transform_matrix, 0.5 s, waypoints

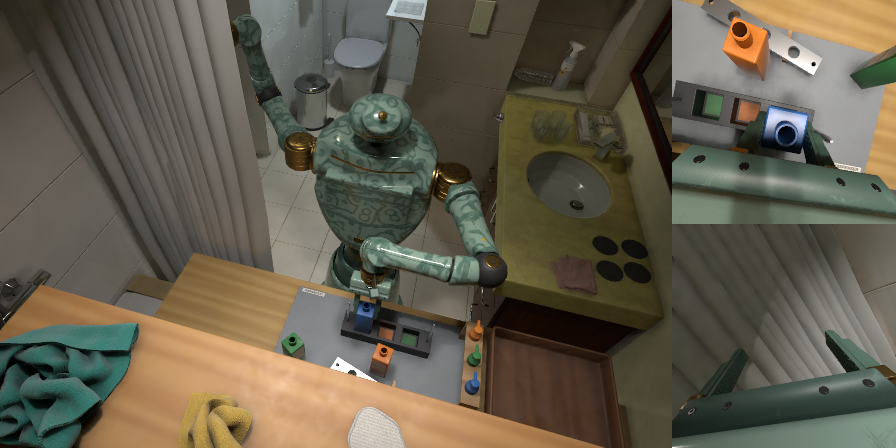R 108 -548 674, 87 -48 14, -40 -85 -35, 110. L 461 85 138, 37 2 -93, 1 -100 -2, 47. Base. Camera 1043 144 1213, -62 -17 -76, -28 96 2
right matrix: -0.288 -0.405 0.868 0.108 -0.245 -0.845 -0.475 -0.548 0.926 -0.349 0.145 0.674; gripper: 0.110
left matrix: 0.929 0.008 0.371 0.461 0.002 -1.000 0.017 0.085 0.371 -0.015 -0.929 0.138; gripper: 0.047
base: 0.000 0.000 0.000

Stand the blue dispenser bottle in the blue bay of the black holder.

left matrix: 0.928 0.008 0.372 0.460 0.002 -1.000 0.016 0.084 0.372 -0.014 -0.928 0.116; gripper: 0.042
